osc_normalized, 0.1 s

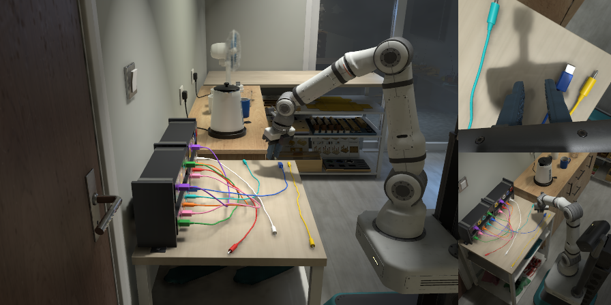R 446 -277 60, 17 -27 -95, -85 -53 0, 24. Base. Camera 637 1154 624, -2 -93 -36, -100 2 -1

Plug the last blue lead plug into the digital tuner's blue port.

[-0.067, -0.010, -0.024, 0.016, 0.014, -0.097, 0.57, 0.000, 0.000, 0.000]
